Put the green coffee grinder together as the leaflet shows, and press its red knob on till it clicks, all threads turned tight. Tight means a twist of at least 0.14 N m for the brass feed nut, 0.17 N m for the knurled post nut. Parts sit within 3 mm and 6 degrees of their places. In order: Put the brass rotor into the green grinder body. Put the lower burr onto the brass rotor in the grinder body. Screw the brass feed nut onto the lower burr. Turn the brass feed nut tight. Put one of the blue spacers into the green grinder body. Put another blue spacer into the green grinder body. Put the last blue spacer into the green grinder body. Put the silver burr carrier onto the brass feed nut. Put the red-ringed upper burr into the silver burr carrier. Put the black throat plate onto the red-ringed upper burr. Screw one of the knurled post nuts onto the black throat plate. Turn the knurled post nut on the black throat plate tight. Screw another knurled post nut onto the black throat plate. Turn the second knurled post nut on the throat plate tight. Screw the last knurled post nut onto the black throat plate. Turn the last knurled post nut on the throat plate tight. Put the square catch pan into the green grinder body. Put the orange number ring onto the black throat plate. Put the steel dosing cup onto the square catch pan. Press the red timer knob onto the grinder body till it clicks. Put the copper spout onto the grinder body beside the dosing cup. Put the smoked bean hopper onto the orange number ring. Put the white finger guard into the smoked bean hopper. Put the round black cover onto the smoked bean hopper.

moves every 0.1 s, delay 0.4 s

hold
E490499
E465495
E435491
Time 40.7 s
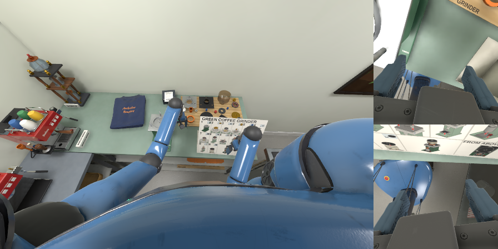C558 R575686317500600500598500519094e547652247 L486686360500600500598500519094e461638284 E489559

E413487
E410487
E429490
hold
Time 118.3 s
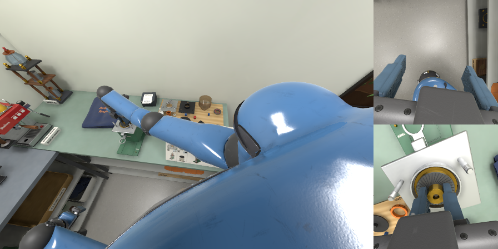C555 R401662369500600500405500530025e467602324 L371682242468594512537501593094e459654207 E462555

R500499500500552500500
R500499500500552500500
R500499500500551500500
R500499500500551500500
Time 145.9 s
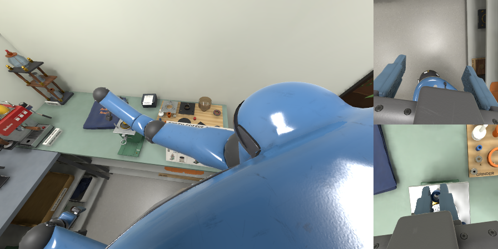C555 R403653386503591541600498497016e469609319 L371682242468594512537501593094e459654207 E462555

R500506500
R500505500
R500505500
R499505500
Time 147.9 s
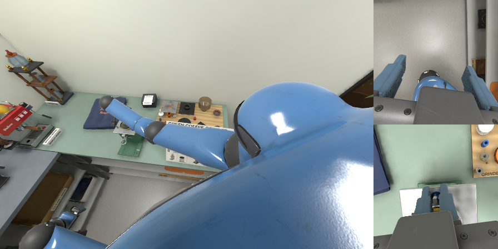C555 R403667386501591541600500497016e470611319 L371682242468594512537501593094e459654207 E462555

R500500500
hold
hold
hold
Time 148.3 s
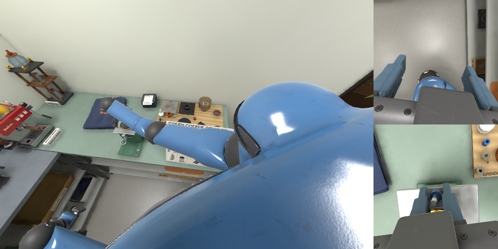C555 R404668386501591541600500497027e470611319 L370682242468594512537501593094e459654207 E462555

hold
R500499500
R500495500e500495500 L500495500e500495500
R500488500e500488500 L500488500e500488500
R500480500e500482500 L500481500e500482500
R501475499e500480500 L501475500e499480500
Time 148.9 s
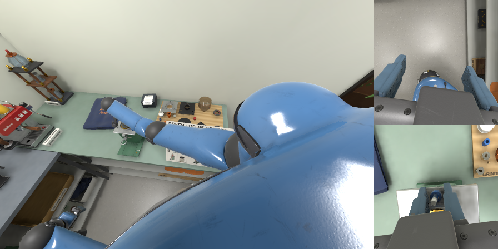C555 R403668386501591541600500497027e470611319 L371682242468594512537501593094e459654207 E462555

R501475499e500480500 L501474500e499479501
R501478500e500480500 L500477500e499480500
R500480500e500480500 L500480500e500480500
R500480500e500480500 L500481500e500480500
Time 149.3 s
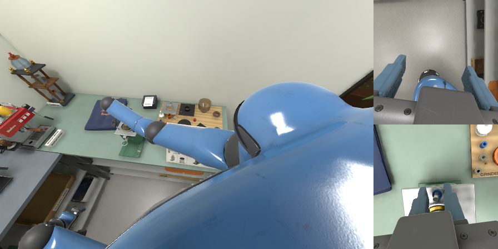C555 R403667386501591541600500497027e470611319 L371681242468594512537501593094e459654207 E462555

R500481500e500479500 L500481500e501480500
R500484500e500479500 L500484499e502480499
R500489500e500483500 L501490499e503483499
hold
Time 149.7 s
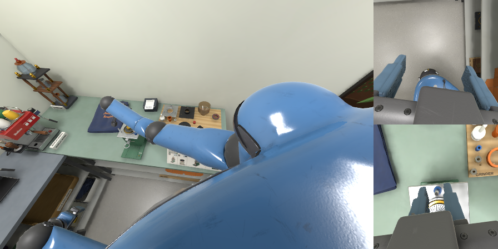C555 R404666386501591541600500497027e470611319 L371680242468594512537501593094e458654207 E462555

hold
hold
hold
hold
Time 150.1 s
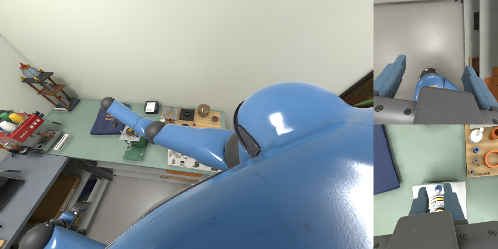C555 R403668386501591541600500497027e470611319 L371682242468594512537501593094e459654207 E462555

R511501502 L500499500
R524503505500499500500
R537506508499499500500
R545508511499499500500
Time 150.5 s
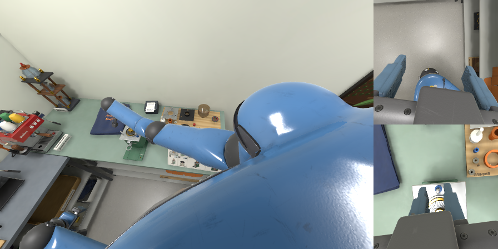C555 R404668386501591541600500497027e470611319 L371682242468594512537501593094e459654207 E462555

R549509512499498500500
R549509511
R548508511499499499500
R548508511499498499507
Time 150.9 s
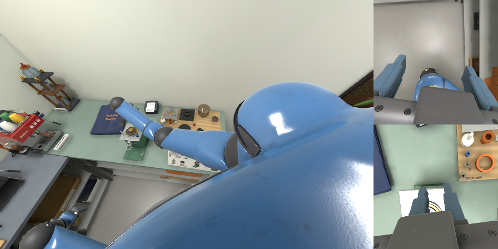C555 R418671389501592540600500499027e481624318 L371682242468594512537500593094e459654207 E462555

R548508511
R549509511500499500500
R549509512499498500500
R548509512
